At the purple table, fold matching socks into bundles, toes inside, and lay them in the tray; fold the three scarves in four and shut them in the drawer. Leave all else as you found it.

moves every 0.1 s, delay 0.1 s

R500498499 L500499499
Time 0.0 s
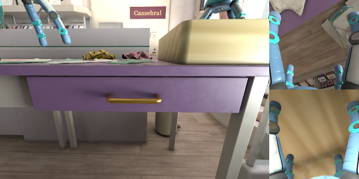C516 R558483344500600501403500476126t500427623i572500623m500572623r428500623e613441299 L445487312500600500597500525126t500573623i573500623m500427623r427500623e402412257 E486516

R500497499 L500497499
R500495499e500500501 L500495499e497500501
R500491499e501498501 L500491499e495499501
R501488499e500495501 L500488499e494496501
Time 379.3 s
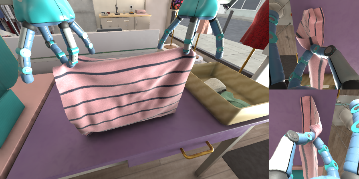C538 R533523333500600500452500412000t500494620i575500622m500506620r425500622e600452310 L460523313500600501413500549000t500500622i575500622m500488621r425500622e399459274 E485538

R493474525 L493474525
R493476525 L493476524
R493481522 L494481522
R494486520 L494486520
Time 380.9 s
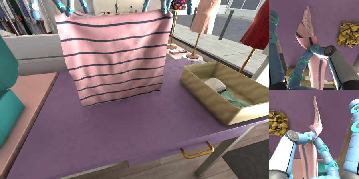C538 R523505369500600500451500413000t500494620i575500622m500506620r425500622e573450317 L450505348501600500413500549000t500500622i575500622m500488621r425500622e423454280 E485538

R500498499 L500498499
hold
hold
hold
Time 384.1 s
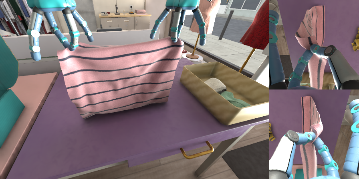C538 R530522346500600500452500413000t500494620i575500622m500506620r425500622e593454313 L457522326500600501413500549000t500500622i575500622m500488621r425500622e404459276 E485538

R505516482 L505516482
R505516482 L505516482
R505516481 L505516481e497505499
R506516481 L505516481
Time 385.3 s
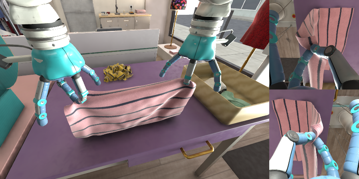C538 R536545323500600500452500412000t500494620i575500622m500506620r425500622e602462310 L463545302500600500413500549000t500500622i575500622m500488621r425500622e399470273 E485538

R505516481 L505517481
R506516481 L506516481
R505515483 L505515483
R503509489 L503509489
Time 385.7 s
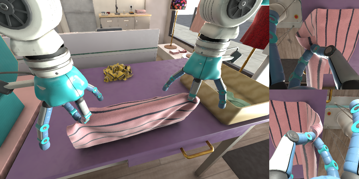C538 R539552315500600500452500412000t500494620i575500622m500506620r425500622e604467310 L466553294501600500413500549000t500500622i575500622m500488621r425500622e400475273 E485538

hold
hold
hold
R497502510 L496503509
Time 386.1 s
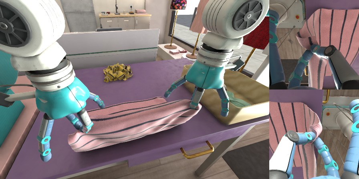C538 R539555312500600500452500412000t500494620i575500622m500506620r425500622e604468309 L466555291501600500413500549000t500500622i575500622m500488621r425500622e400477273 E485538

R493506520 L492506519
R490508523 L490508523
R491508523 L491508523
R492509521 L492509522
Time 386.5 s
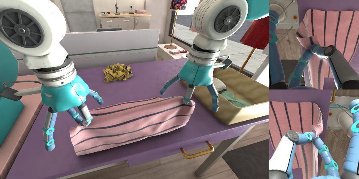C538 R537558319500600500452500412000t500494620i575500622m500506620r425500622e600470311 L464558298501600500413500549000t500500622i575500622m500488621r425500622e400479273 E485538

R493511521 L493510521
R493513521 L494512520e508505502
R493514520 L494514520
R494514519 L494514520
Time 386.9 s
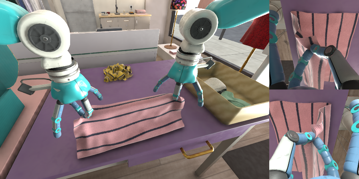C538 R533564329500600499452500412000t500494620i575500622m500506620r425500622e595475313 L460563308501600500413501549000t500500622i575500622m500488621r425500622e403481273 E485538

R495514519 L494515519
R495515519 L495515518
R495516518 L495516518
R495517517 L495517517
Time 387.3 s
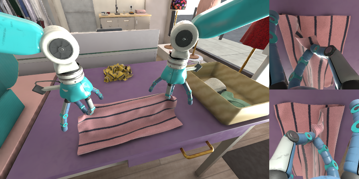C538 R531571338500600500452500412000t500494620i575500622m500506620r425500622e588480314 L458571317501600500413501549000t500500622i575500622m500488621r425500622e407486274 E485538

R495518516 L496518515
R495518515e482513500 L496519515
R496518514 L496518515
R497516512 L497516512
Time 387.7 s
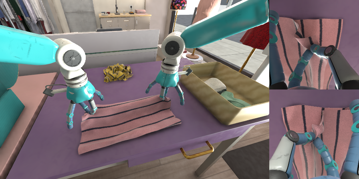C538 R529579345500600499452500412000t500494620i575500622m500506620r425500622e581487314 L456580325501600500413500549000t500500622i575500622m500488621r425500622e415493274 E485538

R497513509 L498512509
R497512508 L498512507
R498511507 L498511506500500500500
R499506504 L499506504
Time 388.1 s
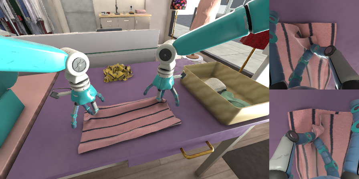C538 R527587350500600499452500412000t500494620i575500622m500506620r425500622e574493313 L454587330501600500413500549000t500500622i575500622m500488621r425500622e423498273 E485538

hold
hold
hold
hold
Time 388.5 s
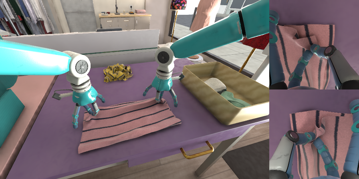C538 R527589351500600500452500412000t500494620i575500622m500506620r425500622e572495312 L454589331501600500413501549000t500500622i575500622m500488621r425500622e427500273 E485538

hold
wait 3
R500498499500501500500
R500499500 L499499500
R500500502 L498500501
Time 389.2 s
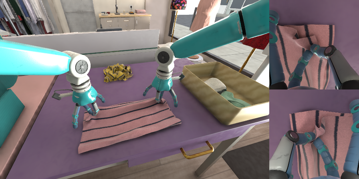C538 R527588351501600500451500413000t500494620i575500622m500506620r425500622e573494312 L454589331501600500413500549000t500500622i575500622m500488621r425500622e426500273 E485538

R500500503 L498500502
R500500503 L498500503
R501501503 L498500502
R501501503 L498501501
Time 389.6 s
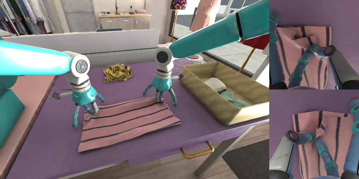C538 R527589353500600500451500413000t500494620i575500622m500506620r425500622e571495312 L453589332501600500413500549000t500500622i575500622m500488621r425500622e429500273 E485538

R500501501 L499502501
R500502499 L500502499
R501503498 L501502498
R500502497 L501503498
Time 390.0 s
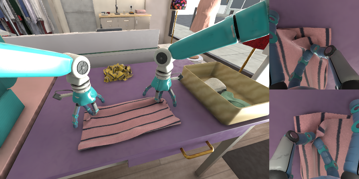C538 R527591354500600500451500413000t500494620i575500622m500506620r425500622e570497311 L453591332501600500413500549000t500500622i575500622m500488621r425500622e431501272 E485538

R500502497 L502503498
R500502498 L502502498
R500502498 L502502498
hold
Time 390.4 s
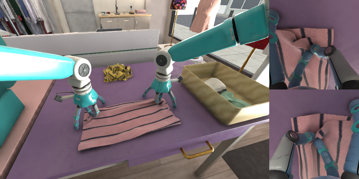C538 R527592353501600500451500413000t500494620i575500622m500506620r425500622e569498311 L453592332501600500413500549000t500500622i575500622m500488621r425500622e433503272 E485538

hold
L500498499
hold
hold
R501498500t500515489i502500499m500478483r498500499 L499498499t500482486i502500499m500527481r498500499
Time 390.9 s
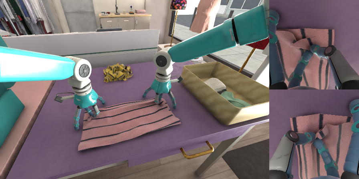C538 R527593353501600500451500413000t500494620i575500622m500506620r425500622e569498311 L453593332501600500413500549000t500500622i575500622m500488621r425500622e434503272 E485538

R502498502t500501497i508500496m500494495r491500495 L498498500t500497495i509500495m500513492r491500496
R502498502t500484502i515500491m500515502r485500492 Lt500515500i517500490m500496500r485500491
R502499502t500479503i514500491m500523504r484500490 L499499500t500519501m500489502r485500491
R502499502t500478503i511500493m500525504r487500491 L498499500t500522502i511500493m500485504r489500492
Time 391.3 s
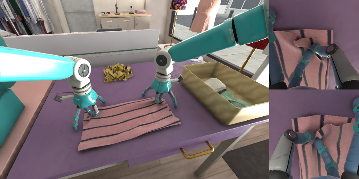C538 R527592353501600500451500413003t500491620i582500618m500507619r417500618e569498311 L453593332501600500413500549001t500504621i583500618m500490620r417500618e434503272 E485538

R501498501t500489501i506500496m500514502r495500495 L498499500t500512502i507500494m500490503r493500494
R501498501i504500497r495500495 L499498500i505500496m500496501r495500496
R502498502i504500497r497500497 L499498500
R502499502 L498498500t500499500
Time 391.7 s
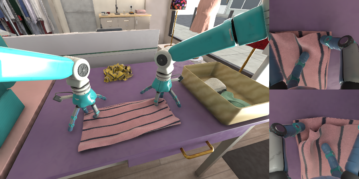C538 R528592355501600500451500413045t500471623i593500611m500529623r406500611e569498311 L452593333501600500413500549032t500523623i595500610m500478623r406500610e435503272 E485538

R501499502 L498499500t500499500
R501499501 L498499500
R501498501 L499499500
hold
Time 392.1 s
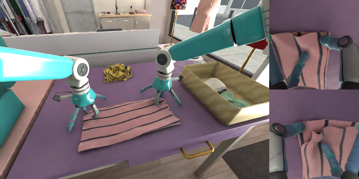C538 R528592356501600500451500413045t500471623i596500608m500529623r404500608e568499311 L451593333501600500413500549031t500522623i597500608m500477623r404500609e436503271 E485538

Lt500501500
hold
hold
R500490499t500504500m500495500 L500489499t500510500m500491500
R500480498 L501479498t500517499m500484499
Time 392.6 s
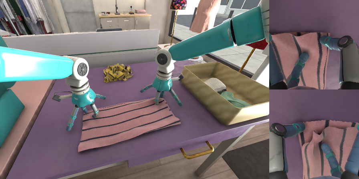C538 R529592356501600500451500413045t500471623i596500608m500529623r404500608e568499311 L451593333501600500413500549032t500522623i596500608m500477623r404500609e437503271 E485538

R499475498t500504500 L499475497t500512500m500487500
R500475496500502501500t500505499m500493498r501500501e513481507 L500474496500498500500t500505500m500493500e474481506
R501472491501508501500t500501500m500499500r500500501 L499471493500491500500
R501469487501514501500t500504499i499500501m500494498r501500501 L496468490500484500500
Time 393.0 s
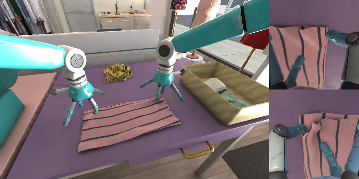C538 R528583355500600500450500413035t500476623i596500608m500524623r404500608e574492313 L451584332500600501412500548059t500536623i596500608m500464623r404500609e423496274 E485538

R501468484501517502500t500499501i500500499m500502501r499500500 L493468489500482500500
R501468484502518502500 L494468490500481500500
R501468484502517502500 L495467490500481500500
R501468484501517502500i503500497r499500499 L495467490500481499500
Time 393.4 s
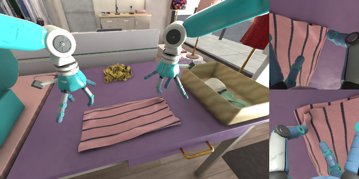C538 R528570349498600503431501428032t500477623i595500610m500522623r405500609e584481315 L448570328500600501403500523058t500536623i596500608m500464623r404500609e409487274 E485538

R501467484501518502500i503500497 L494468489500481499500e481480498
R501468484501518502500 L494468489499481500500e483478497
R501468484501518502500i503500497e513479498 L495467490500481500500
R501468484501518502500 L495467490500482500500
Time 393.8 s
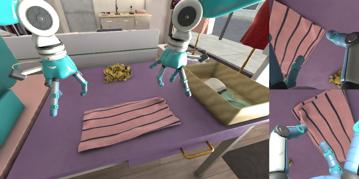C538 R529556343495600507414499449034t500476623i594500611m500524623r404500608e592473314 L446556324500600500400500494058t500536623i596500608m500464623r404500609e400478273 E485538

R501468484502517502500 L494468490500482500500
R501468484502517502500 L494468489500481500500
R501468485501517502500 L495468489500481499500
R501467485501518501500 L494467490500481499500
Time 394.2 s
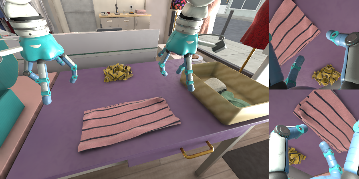C538 R529542336494599511404497473034t500476623i594500611m500524623r404500608e598464312 L443542320500600501406500466058t500536623i596500608m500464623r404500609e393470270 E485538

R500468484501517501500 L494468489499482500500e489480494
R500468484502517502500e503490497 L494468489499481500500e491479493
R501468484502518502500e504484496 L494468490500481500500
R502471485501517502500e502481496 L495470490500483500500
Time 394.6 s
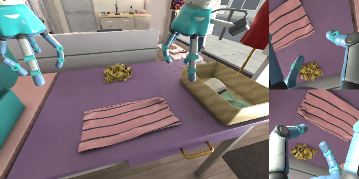C538 R529529330495599515400495499034t500476623i594500611m500524623r404500608e601458311 L441529316500600500420500441058t500536623i596500608m500464623r404500609e388461267 E485538

R500481490501510501500 L497481493500490500500
hold
hold
L500499500500500500500
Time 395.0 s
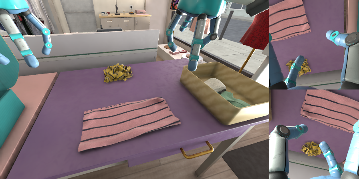C538 R529521326496598517401493516034t500476623i594500611m500524623r404500608e602452310 L439521313500600500430500428058t500536623i596500608m500464623r404500609e386457265 E485538

L500498499
B500500496
B500500490
B500500481
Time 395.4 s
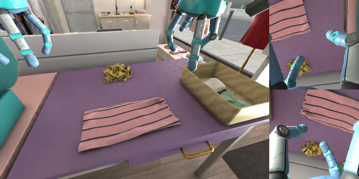C538 R529521326496598517401493515034t500476623i594500611m500524623r404500608e602452310 L439521313500600500430500428058t500536623i596500608m500464623r404500609e386457265 E485538

B500499473
R501498498 B500498467
R501498499 L501499500 B500497460
B500496454
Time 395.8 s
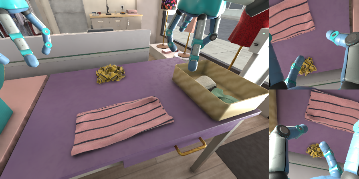C538 R529521326496598517401493515034t500476623i594500611m500524623r404500608e602452310 L439521313500600500430500428058t500536623i596500608m500464623r404500609e386457265 E485538

L501499500 B500495449
R501499500 B500493443
B500491439
L501499500 B500488435
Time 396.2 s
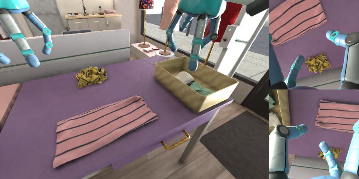C538 R529521326496598517401493515034t500476623i594500611m500524623r404500608e602452309 L439521313500600500430500428058t500536623i596500608m500464623r404500609e386457265 E485538

B501486431
B501484428
R501499499 B502481426
B503478422
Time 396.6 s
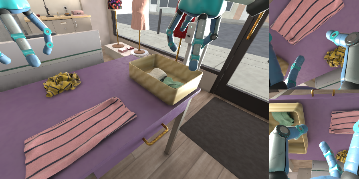C538 R529521326495598517401493515034t500476623i594500611m500524623r404500608e602452309 L440521314500600500430500428058t500536623i596500608m500464623r404500609e386457265 E485538

B504476424
B505473428
L500499500 B505471428
B505467436
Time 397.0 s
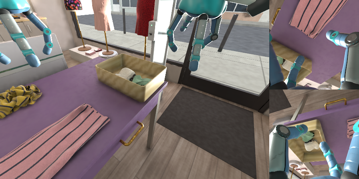C538 R529521326495598517401493515034t500476623i594500611m500524623r404500608e602452309 L439521314500600500430500428058t500536623i596500608m500464623r404500609e386457265 E485538

B504464441
B503462440
B503459445
R500499500 B502456449
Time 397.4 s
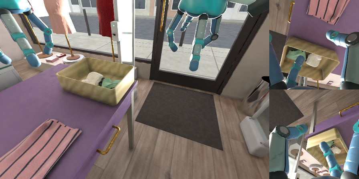C538 R529521326495598517401493515034t500476623i594500611m500524623r404500608e602452309 L440521314500600500430500428058t500536623i596500608m500464623r404500609e386457265 E485538

B502454453
B502451459
B501449463
B500446468
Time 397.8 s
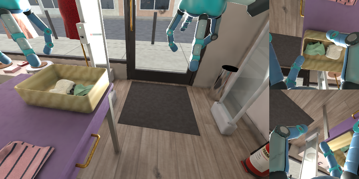C538 R529521326495598517401493515034t500476623i594500611m500524623r404500608e602452309 L440521314500600500430500428058t500536623i596500608m500464623r404500609e386457265 E485538

B500444474
B500442481
B499441488
L499499499 B498439494
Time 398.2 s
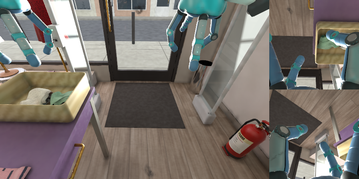C538 R529521326495598517401493515034t500476623i594500611m500524623r404500608e602452309 L440521314500600500430500428058t500536623i596500608m500464623r404500609e386457265 E485538

R499498499 B498439493
B497438494
B496437509
B489437509
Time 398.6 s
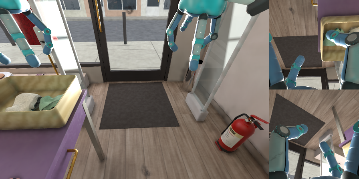C538 R529521326495598517401493515034t500476623i594500611m500524623r404500608e602452309 L440521313500600500430500428058t500536623i596500608m500464623r404500609e386457265 E485538

B475439488
B461442475
B451443474
B443444474
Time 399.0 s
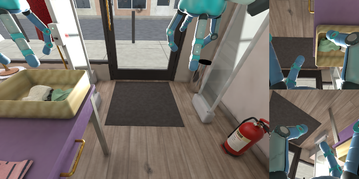C538 R529521326496599517401493515034t500476623i594500611m500524623r404500608e602452308 L440521313500600500430500428058t500536623i596500608m500464623r404500609e386457264 E485538

B439445474
B440446474
R502499499 B445447473
L501499501 B452448473
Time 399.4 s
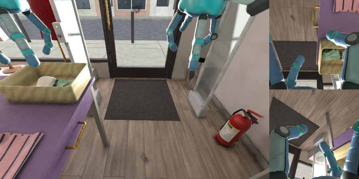C538 R529521326496598517401493515034t500476623i594500611m500524623r404500608e602452310 L439521313500600500430500428058t500536623i596500608m500464623r404500609e386457265 E485538

B463448473
B477449473
B489449477
B494449486
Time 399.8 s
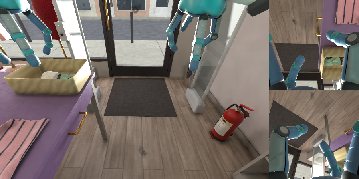C538 R529520326495598517401493515034t500476623i594500611m500524623r404500608e602453310 L440520314500600501430500428058t500536623i596500608m500464623r404500609e386457266 E485538

R500500501 B496448514
L499498497 B496447545
B494449552
R498498498 L498499498 B493453540
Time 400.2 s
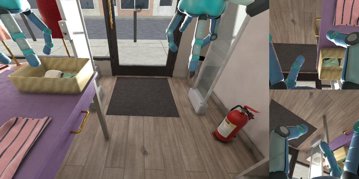C538 R529521326495598517401493515035t500476623i594500611m500524623r404500608e601452309 L439521313500600500430500428058t500536623i596500608m500464623r404500609e385457265 E485538

B494456543
R502500501 L502499501 B494457554
B495459564
R496497498 L496499498 B494462558
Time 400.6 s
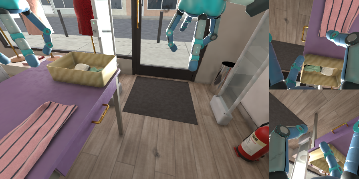C538 R529521326495598517401493515035t500476623i594500611m500524623r404500608e601453309 L439521313500600500430500428058t500536623i596500608m500464623r404500609e385457265 E485538

B495466554
R502499500 B496469547
B497471546
B497472545
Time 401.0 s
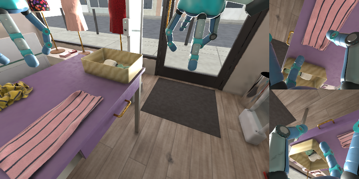C538 R529521326496598517401493515035t500476623i594500611m500524623r404500608e601452310 L439521313500600500430500428058t500536623i596500608m500464623r404500609e385457265 E485538

B497474533
B498476516
R503499499 B499477507
hold
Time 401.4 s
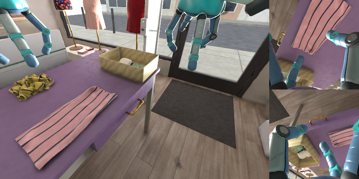C538 R529521326496598517401493515035t500476623i594500611m500524623r404500608e602452309 L439521313500600500430500428058t500536623i596500608m500464623r404500609e386457265 E485538

hold
L500499499
L501499500
hold
